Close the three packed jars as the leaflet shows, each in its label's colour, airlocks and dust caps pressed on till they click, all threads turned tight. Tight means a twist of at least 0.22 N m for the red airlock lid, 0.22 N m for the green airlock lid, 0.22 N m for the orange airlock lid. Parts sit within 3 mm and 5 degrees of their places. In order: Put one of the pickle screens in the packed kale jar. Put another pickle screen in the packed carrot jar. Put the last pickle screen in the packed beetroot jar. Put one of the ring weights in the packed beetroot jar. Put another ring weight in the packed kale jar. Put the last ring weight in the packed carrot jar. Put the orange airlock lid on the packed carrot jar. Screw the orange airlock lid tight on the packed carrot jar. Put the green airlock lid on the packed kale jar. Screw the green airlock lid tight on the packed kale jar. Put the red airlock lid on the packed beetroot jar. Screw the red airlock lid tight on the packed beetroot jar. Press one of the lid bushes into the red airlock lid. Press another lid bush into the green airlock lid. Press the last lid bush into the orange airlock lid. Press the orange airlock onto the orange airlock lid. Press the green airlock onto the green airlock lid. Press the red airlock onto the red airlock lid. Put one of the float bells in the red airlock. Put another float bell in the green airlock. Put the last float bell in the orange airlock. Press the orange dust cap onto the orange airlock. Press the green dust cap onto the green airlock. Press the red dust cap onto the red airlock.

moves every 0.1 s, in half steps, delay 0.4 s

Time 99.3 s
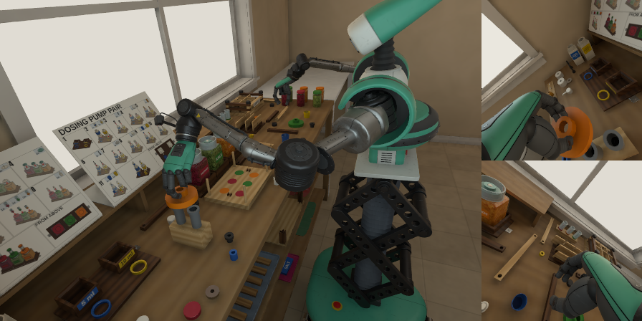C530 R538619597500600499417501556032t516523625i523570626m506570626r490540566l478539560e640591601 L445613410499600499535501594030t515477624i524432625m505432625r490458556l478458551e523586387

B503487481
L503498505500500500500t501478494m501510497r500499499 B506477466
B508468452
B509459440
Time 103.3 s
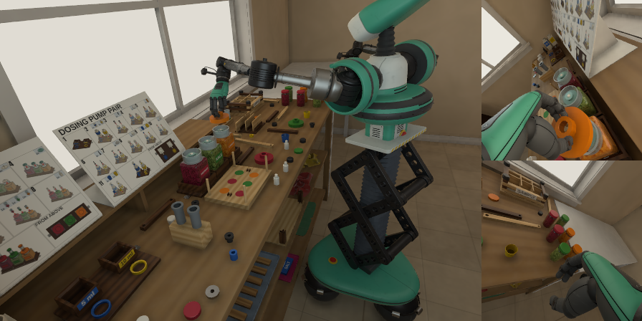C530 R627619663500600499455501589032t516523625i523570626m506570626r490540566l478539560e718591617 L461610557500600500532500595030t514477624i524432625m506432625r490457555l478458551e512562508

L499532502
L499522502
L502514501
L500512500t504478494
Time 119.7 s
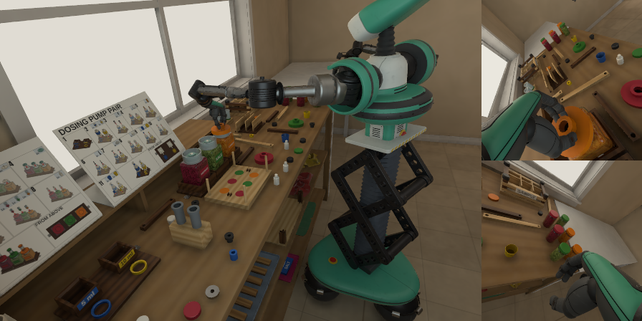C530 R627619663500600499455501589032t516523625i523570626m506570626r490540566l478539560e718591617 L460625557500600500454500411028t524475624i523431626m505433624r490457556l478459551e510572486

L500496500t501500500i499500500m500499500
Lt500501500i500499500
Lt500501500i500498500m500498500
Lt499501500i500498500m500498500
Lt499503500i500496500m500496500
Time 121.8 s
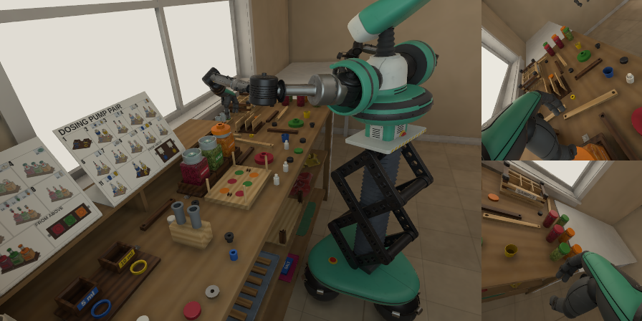C530 R627619663500600499455500589032t516523625i523570626m506570626r490540566l478539560e718591617 L476617571500600499460499408061t515491624i523416625m507415626r490459565l479460559e511569483

L583512567500478500500
L583508569502478501500
L583510567502478501500e504468554
L583510567500478500500e509458564
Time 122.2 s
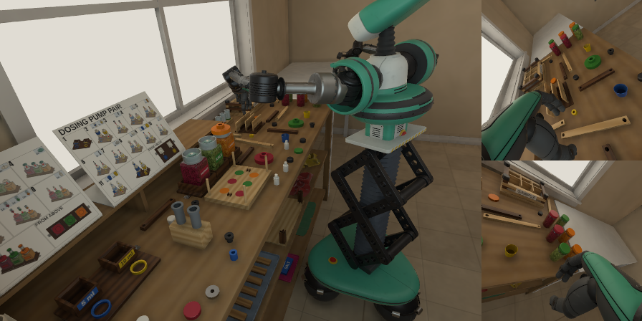C530 R627619663500600500455500589032t516523625i523570626m506570626r490540566l478539560e718590617 L494619586500600500473500404061t515491624i523415625m507415626r490460566l478461560e511566484

L583510567500478500500
L583512567500478500500
L581510568502478501500
L581510568502480501500e532466588
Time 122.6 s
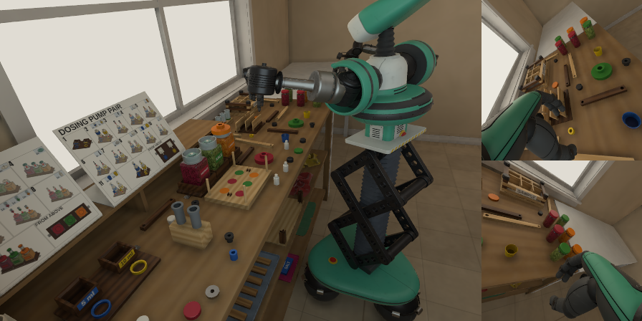C530 R627619663500600499455501589032t516523625i523570626m506570626r490540566l478539560e718591617 L511621600500600500488500401061t515491624i523415625m507415626r490460566l478461560e511562493

L582510566500482500500e540468591
L582512566500482500500
L581520568501482503500
L578530565501484503500
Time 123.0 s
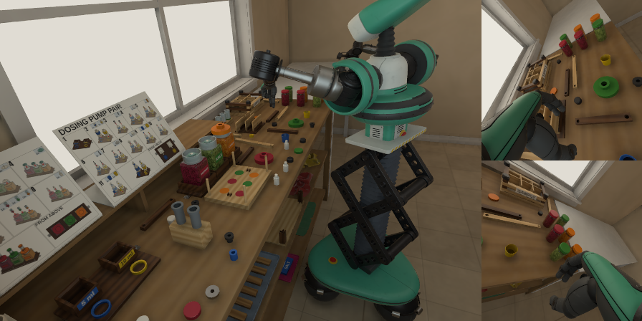C530 R627619663500600499455501589032t516523625i523570626m506570626r490540566l478539560e718591617 L529623615500600500504500400061t515491624i523415625m507415626r490460566l478461560e515554509

L571546559502486501500e551514584
L561564551502488501500e549526577
L545576538e531548560
L528578524e507568538
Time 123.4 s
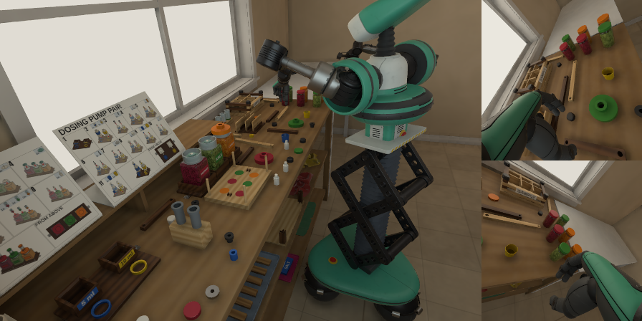C530 R627619663500600499455501589032t516523625i523570626m506570626r490540566l478539560e718591617 L546626629500600499516499401061t515491624i523415625m507415626r490460566l478461560e524549529

Re500496500 L513570511e493572521
L505556504e489566509
L500536500
L498514499
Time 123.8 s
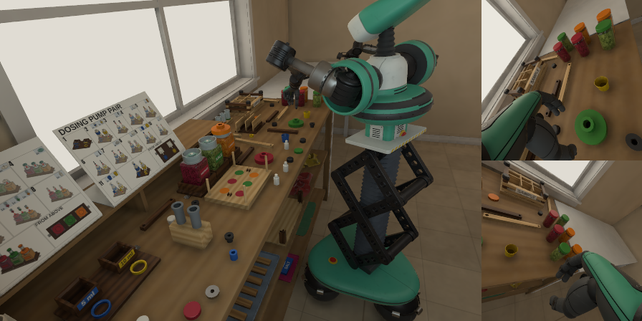C530 R627619663500600499455501589032t516523625i523570626m506570626r490540566l478539560e718591617 L559639640499600500524500403061t515491624i523415625m507415626r490460566l478461560e533555545

L500502500
hold
hold
hold
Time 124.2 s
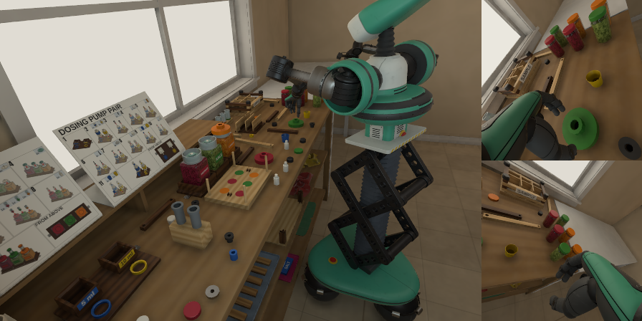C530 R627619663500600499455501589032t516523625i523570626m506570626r490540566l478539560e718591617 L561651641500600500524500403061t515491624i523415625m507415626r490460566l478461560e532568548

L504512508501500498500t500496500i500504500m500504500e499520502
L506526514499500497500t500495500i500505500m500505500e502540507
L505538512t500495500i500505500m500505500e505544510
L503540509t500495500i500505500m500505499e508532509
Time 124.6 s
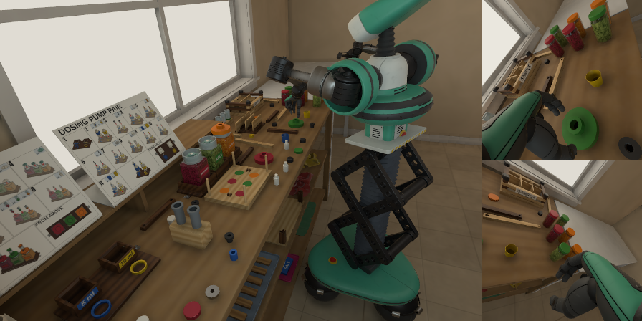C530 R627619663500600499455500589032t516523625i523570626m506570626r490540566l478539560e718591617 L561651641499600500524500403061t515491624i523415625m507415626r490460566l478461560e531568548

L501534504t500496500i500505500m500506500
L499524502t500496500i500505500m500505500
L501514498t500496500i500504500m500505500
Lt500496500i500504500m500505500
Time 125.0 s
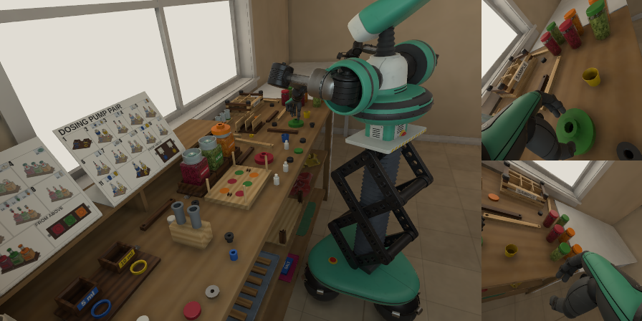C530 R627619663500600499455501589032t516523625i523570626m506570626r490540566l478539560e718591617 L562657644501600499524499403051t515486624i523420625m507420626r490460566l478461560e532574549

Lt500496500i500504500m500505500
Lt500496500i500504500m500505500
Lt500496500i500504500m500505500
Lt500501500i500504500m500501500
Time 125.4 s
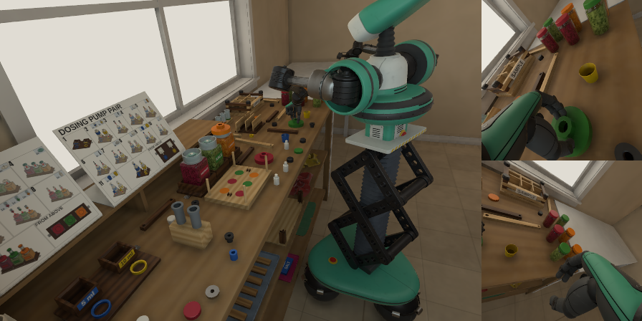C530 R627619663500600499455501589032t516523625i523570626m506570626r490540566l478539560e718591617 L562662644501600499524499403040t515482624i523426625m506427625r490460566l478461560e533578550

Li500504500
Lt500491498i500502499m500505498r500500499l501500499
L500496500t501481496i500505499m499509497r500500497l501500497
L500480500500498500500t501484497i500503499m500507498
L500456500500492500500t501485497i499505499m500508498r500500497
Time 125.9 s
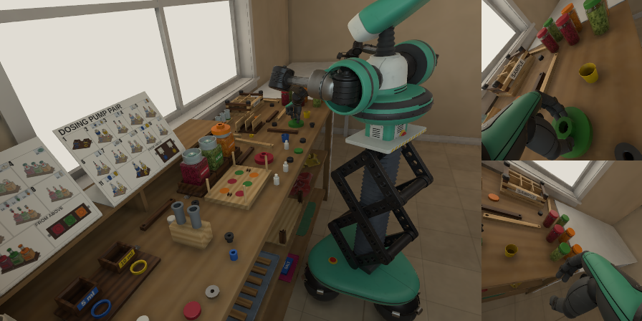C530 R627619663500600499455501589032t516523625i523570626m506570626r490540566l478539560e718591617 L562662644500600499524499403034t515480625i523431625m507431626r490460566l478461560e533578550

L500428500500480500500t501484497i499507498m500509497r500500497l501499497
L499408497500468500500e503448497
L490396491500458500500t501482496i499508498m499510496r500500497e506436496
L482392484499448502500t502480495i499508498m499511496r500499497l500500498
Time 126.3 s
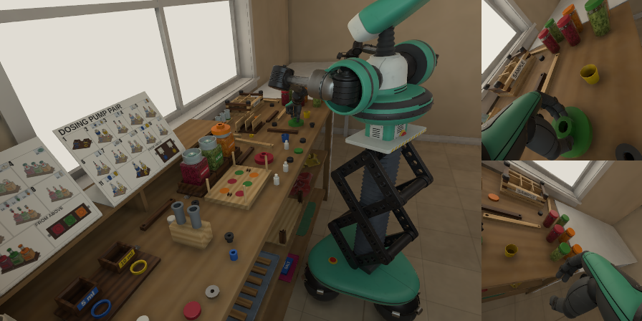C530 R627619663500600499455501589032t516523625i523570626m506570626r490540566l478539560e718591617 L562659644500600500526499403031t515478624i524431625m506431626r490460564l479461557e533577550

L465398472499440502500t502478494i499509498m499512496l500500498
L450406461499438502500i499510498r500499497l500500498
L432426449498436499500l500499498e492454474
L423444439498434499500r500499498
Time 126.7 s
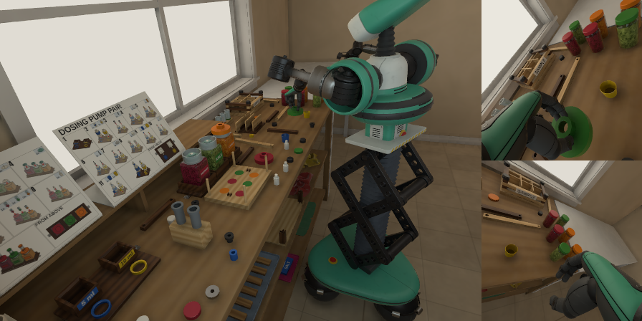C530 R627619663500600499455501589032t516523625i523570626m506570626r490540566l478539560e718591617 L561640643501600500548500412031t515478624i524432625m506432625r490460560l479460554e533567549

L414464434497436501500
L411478431497438501500
L410484429497444501500t501478494r499499499l500499499e473490460
L410486429497452501500e473486453
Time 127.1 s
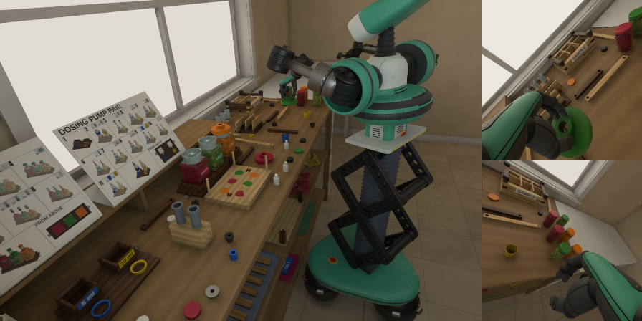C530 R627619663500600499455501589032t516523625i523570626m506570626r490540566l478539560e718591617 L550622634501600501582500442030t516477624i524432625m506432625r490459557l479460552e532557545

L414488434498464499500
L424488442500476500500
L440490451
L455494462497496501500
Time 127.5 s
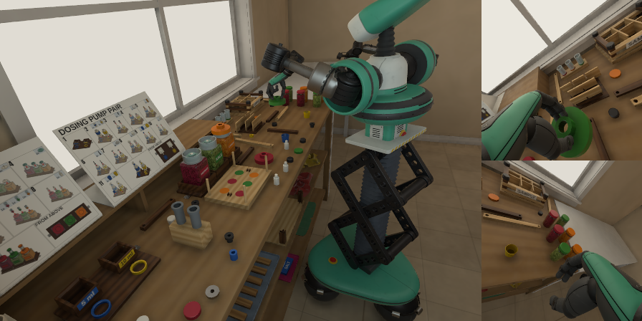C530 R627619663500600499455501589032t516523625i523570626m506570626r490540566l478539560e718591617 L531618620500600501598500481030t516477624i524432625m506432625r490458556l478459551e527554537

L475496479
hold
hold
L499500502
